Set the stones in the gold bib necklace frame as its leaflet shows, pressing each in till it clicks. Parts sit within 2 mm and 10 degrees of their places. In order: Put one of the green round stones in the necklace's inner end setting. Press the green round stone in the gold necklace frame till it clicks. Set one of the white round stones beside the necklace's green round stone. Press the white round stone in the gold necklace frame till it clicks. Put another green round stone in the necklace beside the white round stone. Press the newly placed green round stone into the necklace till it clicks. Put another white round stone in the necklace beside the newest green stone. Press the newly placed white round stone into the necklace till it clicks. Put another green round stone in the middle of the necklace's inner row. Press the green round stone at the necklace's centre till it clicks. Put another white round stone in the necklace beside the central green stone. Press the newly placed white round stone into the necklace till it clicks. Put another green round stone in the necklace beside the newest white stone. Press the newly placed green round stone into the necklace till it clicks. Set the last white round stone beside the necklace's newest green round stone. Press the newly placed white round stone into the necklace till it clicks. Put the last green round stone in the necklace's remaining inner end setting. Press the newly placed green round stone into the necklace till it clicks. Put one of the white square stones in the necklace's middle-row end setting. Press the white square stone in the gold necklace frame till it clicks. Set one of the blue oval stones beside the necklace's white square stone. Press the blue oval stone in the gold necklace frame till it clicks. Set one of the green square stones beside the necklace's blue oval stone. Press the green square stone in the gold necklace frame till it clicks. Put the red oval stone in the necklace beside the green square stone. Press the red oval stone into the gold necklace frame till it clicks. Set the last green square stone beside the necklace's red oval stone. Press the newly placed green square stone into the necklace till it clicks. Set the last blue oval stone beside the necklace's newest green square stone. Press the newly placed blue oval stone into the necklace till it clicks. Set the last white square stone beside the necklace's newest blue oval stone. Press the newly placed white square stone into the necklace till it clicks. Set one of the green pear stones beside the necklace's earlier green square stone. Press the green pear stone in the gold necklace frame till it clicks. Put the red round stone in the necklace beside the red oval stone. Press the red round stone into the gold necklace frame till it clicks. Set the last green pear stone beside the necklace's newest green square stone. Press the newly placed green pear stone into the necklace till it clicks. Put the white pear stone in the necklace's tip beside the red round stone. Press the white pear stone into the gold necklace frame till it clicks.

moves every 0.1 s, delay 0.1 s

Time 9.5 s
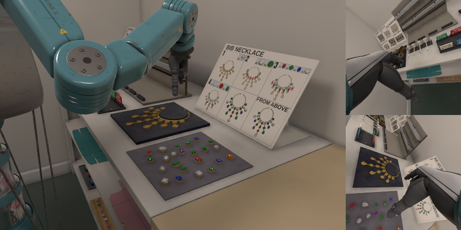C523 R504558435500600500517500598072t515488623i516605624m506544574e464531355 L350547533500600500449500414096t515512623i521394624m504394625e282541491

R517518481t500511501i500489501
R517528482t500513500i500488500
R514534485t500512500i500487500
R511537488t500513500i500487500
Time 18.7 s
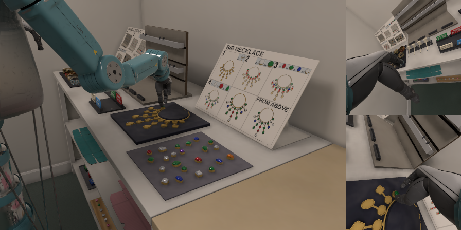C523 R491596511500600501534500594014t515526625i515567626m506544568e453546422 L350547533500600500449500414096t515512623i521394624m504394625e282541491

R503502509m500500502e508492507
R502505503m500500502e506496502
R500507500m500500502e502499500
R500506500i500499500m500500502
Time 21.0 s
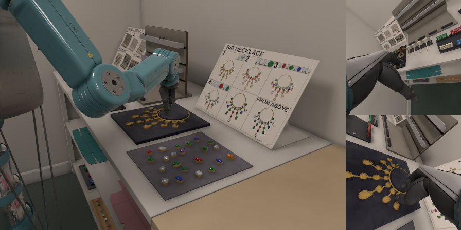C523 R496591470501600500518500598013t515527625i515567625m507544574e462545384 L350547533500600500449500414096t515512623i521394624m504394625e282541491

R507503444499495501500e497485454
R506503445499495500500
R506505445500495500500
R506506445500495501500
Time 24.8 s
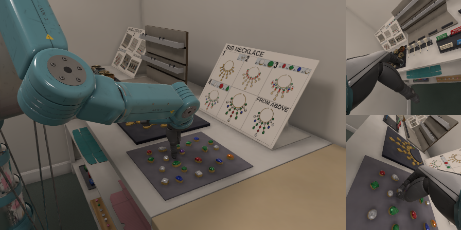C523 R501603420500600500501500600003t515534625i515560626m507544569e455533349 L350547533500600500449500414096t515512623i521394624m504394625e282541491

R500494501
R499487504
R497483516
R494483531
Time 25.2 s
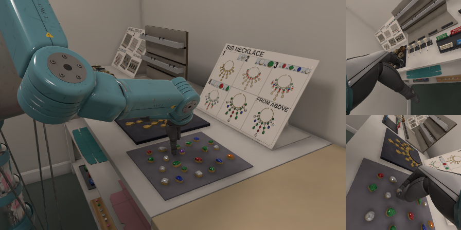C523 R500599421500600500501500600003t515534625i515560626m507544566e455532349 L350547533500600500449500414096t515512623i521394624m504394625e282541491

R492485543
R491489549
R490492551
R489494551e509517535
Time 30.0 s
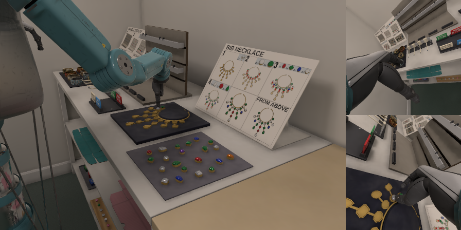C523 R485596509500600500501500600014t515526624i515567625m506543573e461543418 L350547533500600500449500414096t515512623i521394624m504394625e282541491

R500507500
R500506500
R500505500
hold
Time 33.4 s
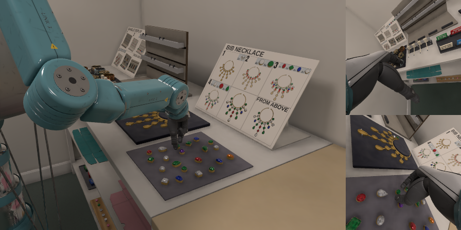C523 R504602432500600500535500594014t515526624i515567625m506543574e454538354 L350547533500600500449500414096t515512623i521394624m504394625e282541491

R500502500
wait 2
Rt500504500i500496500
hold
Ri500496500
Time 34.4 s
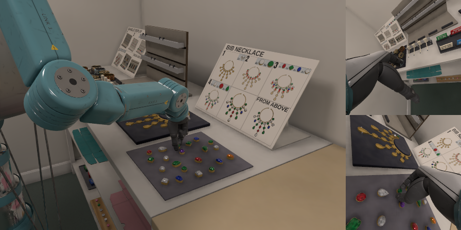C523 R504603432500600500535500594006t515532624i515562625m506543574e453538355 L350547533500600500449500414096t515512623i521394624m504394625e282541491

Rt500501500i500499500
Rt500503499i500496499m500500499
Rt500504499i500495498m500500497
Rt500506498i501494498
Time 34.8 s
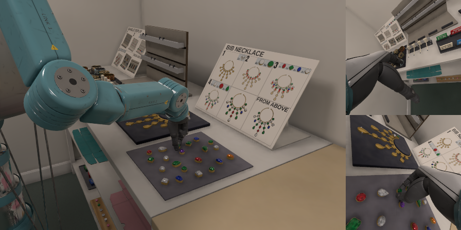C523 R504603432500600500535500594004t515533624i516561626m506543574e453538355 L350547533500600500449500414096t515512623i521394624m504394625e282541491

Rt500505499m500500497
Rm500500497
R500497500500501500500m500500497
R500490500m500500497
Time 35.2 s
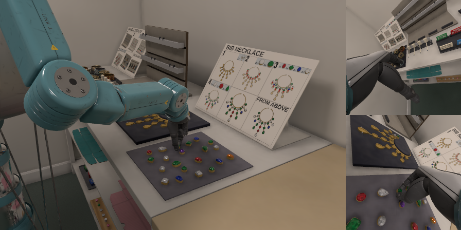C523 R504603432500600500535500594003t515533624i516560625m506544571e453538355 L350547533500600500449500414096t515512623i521394624m504394625e282541491

R497484509500505500500
R492481523500510500500m500500497
R488482535500514500500
R486486542500516500500
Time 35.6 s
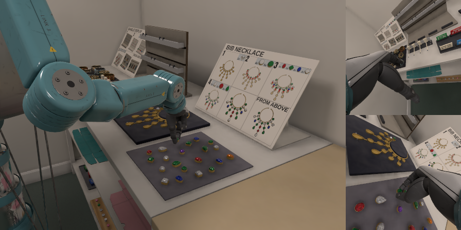C523 R502597436500600500542500591004t515533624i516559625m506544568e452540356 L350547533500600500449500414096t515512623i521394624m504394625e282541491

R485490545500516500500
R485494546500516500500
R485496546500515500500t501506498
R485497546500515499500
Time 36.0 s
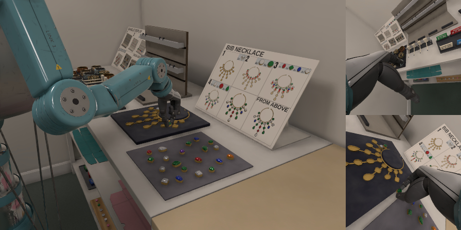C523 R497593454499600500562501579004t515533624i516559625m506544566e447550372 L350547533500600500449500414096t515512623i521394624m504394625e282541491

R484498545500515499500
R484499546500515500500e485509549
R484501546500515500500e498502544
R485502546500516500500e508496539
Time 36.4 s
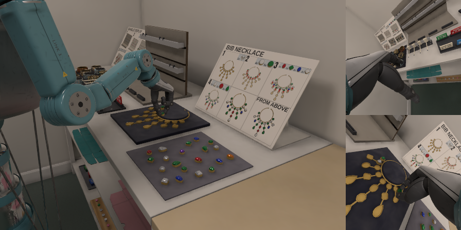C523 R490592474499600500578501563003t515533624i516559625m506544566e440556394 L350547533500600500449500414096t515512623i521394624m504394625e282541491

R486505543500516499500e510492538
R486507541500515499500e507490539
R489509532501513500500e504491533
R494510518501510500500e502494521
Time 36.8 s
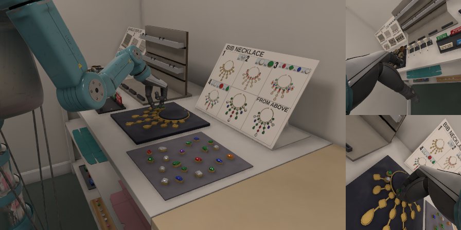C523 R484594493500600499590500543003t515533624i516559625m506544566e444553411 L350547533500600500449500414096t515512623i521394624m504394625e282541491

R498509507500507500500e502497509
R499505502e504498502
Re505499499
hold
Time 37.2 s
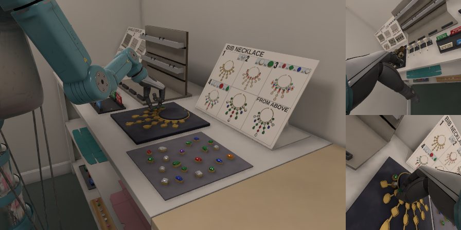C523 R483597498500600500594500533003t515533624i516559625m506544566e445552417 L350547533500600500449500414096t515512623i521394624m504394625e282541491

hold
hold
R500503499
R500506499e505498497
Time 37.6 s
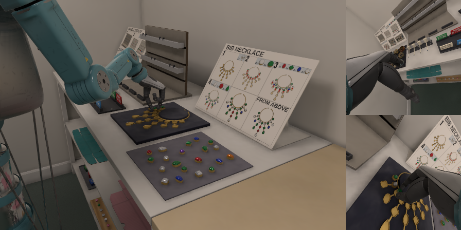C523 R483598498500600500594500533003t515533624i516559625m506544566e446551417 L350547533500600500449500414096t515512623i521394624m504394625e282541491

R500507499e507497497
R501505500e507498498
Re504499498
hold
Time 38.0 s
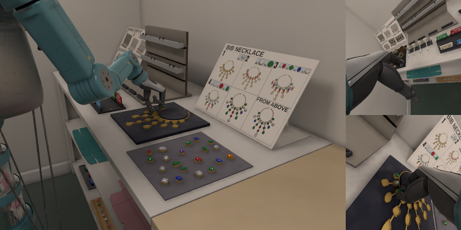C523 R483600497500600500594500533003t515533624i516559625m506544566e448551416 L350547533500600500449500414096t515512623i521394624m504394625e282541491

R500500500
hold
Rt501504499i500497499
Rt500501500i500499500
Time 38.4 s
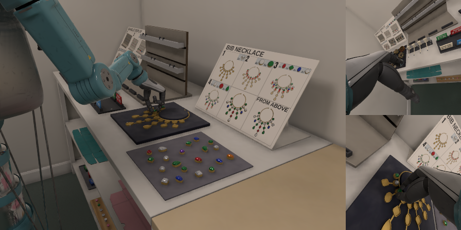C523 R483600497500600500594500534003t515533624i516559625m506544566e448551416 L350547533500600500449500414096t515512623i521394624m504394625e282541491

R500501500t500499500i500501500
Rt500499500i500501500
Rt500498500i500502500
R500500500t500498500i500503500
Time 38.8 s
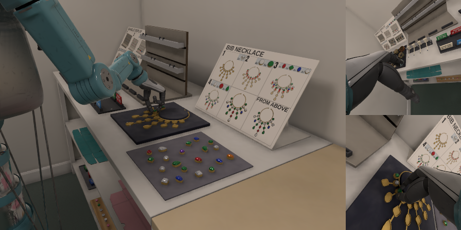C523 R483600497500600500594500533005t515532624i516560625m506544566e448551416 L350547533500600500449500414096t515512623i521394624m504394625e282541491

R500499500t500495500i500505500
R500495500t500497500i499505500
R500492500m500500502
R504490501t500499500m500499503
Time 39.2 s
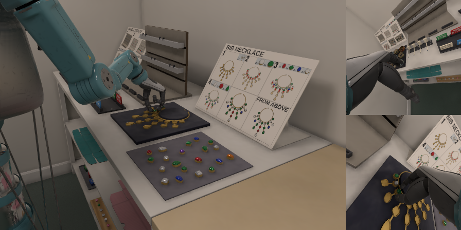C523 R483599497500600500594500534012t515528624i515565625m506544566e448551416 L350547533500600500449500414096t515512623i521394624m504394625e282541491

R508490503i500501500m500498504
R511494505m500499504
R512499505m500500502
R508503503m500500502
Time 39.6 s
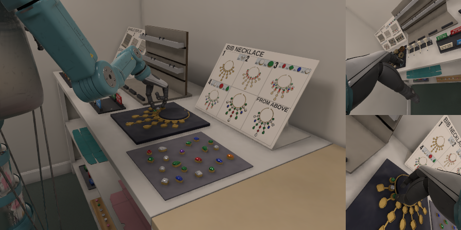C523 R486596499500600500594500534012t515527624i515567625m507542570e450549417 L350547533500600500449500414096t515512623i521394624m504394625e282541491

R503504502m500500502
R500506500
R500506500m500501502
R500505500
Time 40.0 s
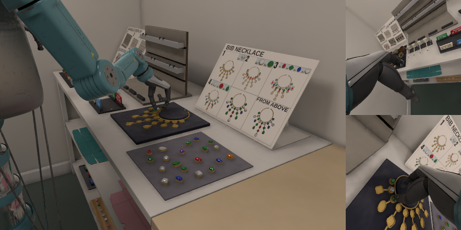C523 R488597499500600500594500533012t515527624i515567625m507542572e450549419 L350547533500600500449500414096t515512623i521394624m504394625e282541491

hold
R500505499500500500500m500501501
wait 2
R500498499500499500500t502500501
R500491496500498500500
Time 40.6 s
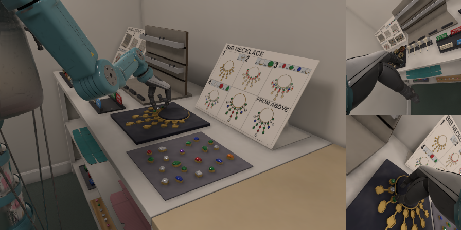C523 R488598499500600500594500534013t514527624i515567625m507543574e450549419 L350547533500600500449500414096t515512623i521394624m504394625e282541491

R501486483500497499500
R502486467500496499500t500500499
R503490457500495500500t499500499
R504493452500495501500
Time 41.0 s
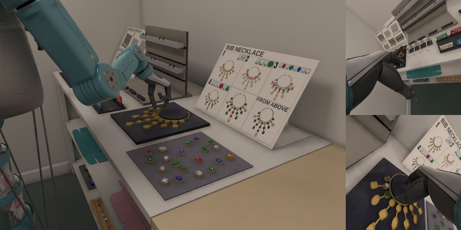C523 R488593492500600500593499538013t516527625i515567625m507543574e452550410 L350547533500600500449500414096t515512623i521394624m504394625e282541491

R503496450500496500500e510497447
R503498450499496500500
R504499450499496500500
R504500450500496500500
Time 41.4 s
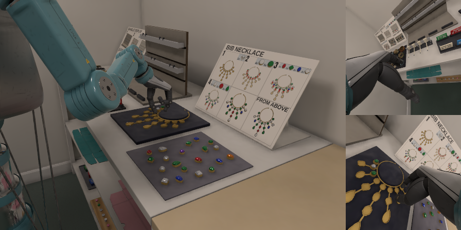C523 R489591471500600501590499544013t515527624i515567625m507543574e456550388 L350547533500600500449500414096t515512623i521394624m504394625e282541491

R503500450500495500500
R503501450499495501500
R504502450499496501500
R504502450500496500500
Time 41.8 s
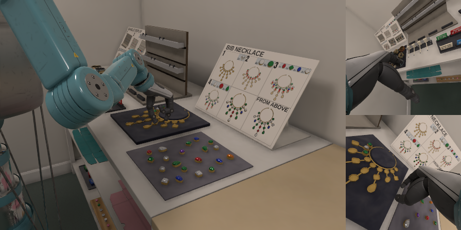C523 R490591450500600500587500550013t515527624i515567625m507543574e457542365 L350547533500600500449500414096t515512623i521394624m504394625e282541491

R503503450500496500500
R503504450500496500500e495463457
R504505450500496500500
R503505450499495500500
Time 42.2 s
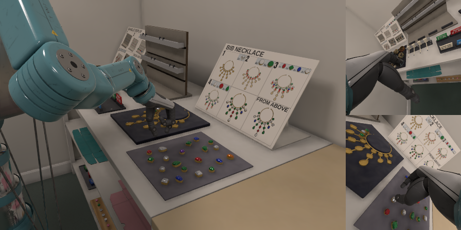C523 R491592429500600501583500555013t515527624i515567625m507543574e455528345 L350547533500600500449500414096t515512623i521394624m504394625e282541491

R503507450499495500500
R503508453500496500500
R503508463500496500500
R502507475499496500500
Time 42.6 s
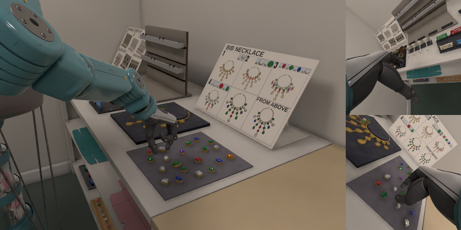C523 R492594408500600501579500561013t515527624i515567625m507543574e449514332 L350547533500600500449500414096t515512623i521394624m504394625e282541491

R501504487
R500502495
R500501498500500500500
hold
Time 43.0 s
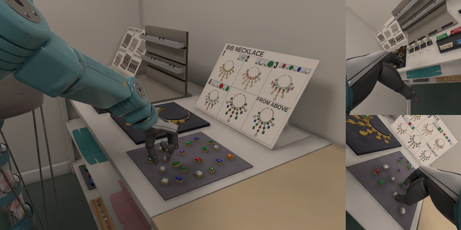C523 R493596401500600500577500564013t515527624i515567625m507543574e448509330 L350547533500600500449500414096t515512623i521394624m504394625e282541491

R500500500
hold
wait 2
R500510501
R501518501
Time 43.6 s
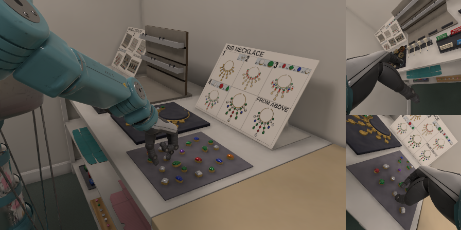C523 R493597401500600500577500564013t515527624i515567625m507543574e448509330 L350547533500600500449500414096t515512623i521394624m504394625e282541491

R501517500
R500511500
R499506500
hold
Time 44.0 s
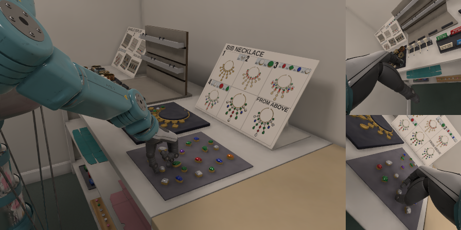C523 R493603401500600500577500564013t515527624i515567625m507543574e447514331 L350547533500600500449500414096t515512623i521394624m504394625e282541491

hold
Rt500502500i500498500
Rt500504500i500496500
hold
Rt500503500i500495500
Rt500503500i500495500
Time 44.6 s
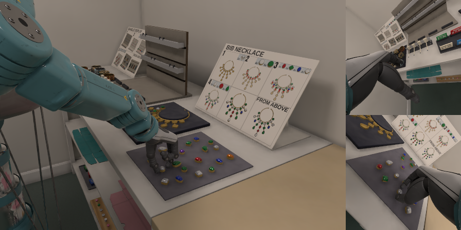C523 R493603401500600500577500564009t515530624i515565625m507543574e447514332 L350547533500600500449500414096t515512623i521394624m504394625e282541491

Rt500503500i501495500
Ri501494500
Rt500503501i501494500
R500501500t500502499i500495498
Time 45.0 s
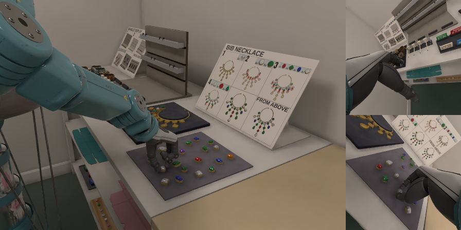C523 R493603401500600500577500564005t515532624i516561626m507543574e447514332 L350547533500600500449500414096t515512623i521394624m504394625e282541491

Rt501504499i501494498m500500497
Ri501495498
Rt500508498i501493498m500500497
Rm500500497
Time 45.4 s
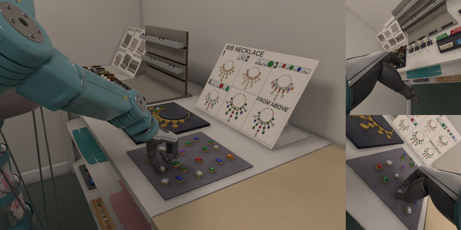C523 R493603401500600500577500564004t515532624i516559626m507544572e447514332 L350547533500600500449500414096t515512623i521394624m504394625e282541491

Rm500500497
hold
Rt501507499m500500497
hold
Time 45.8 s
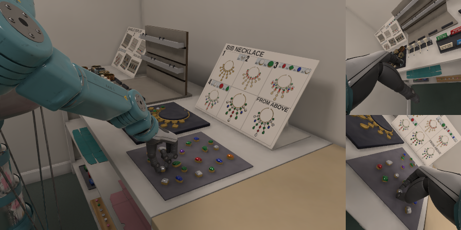C523 R493603401500600500577500564004t515533624i516559626m507544569e447514332 L350547533500600500449500414096t515512623i521394624m504394625e282541491

R500500500
R500494500
R500487503
R498483517
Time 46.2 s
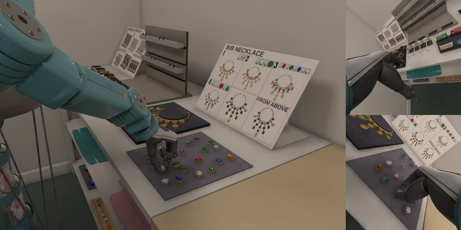C523 R493601401500600500577500564004t515532625i516559626m507544567e447514331 L350547533500600500449500414096t515512623i521394624m504394625e282541491

R496482533e513506509
R495485546e518516517
R493489552e520524525
R493492554
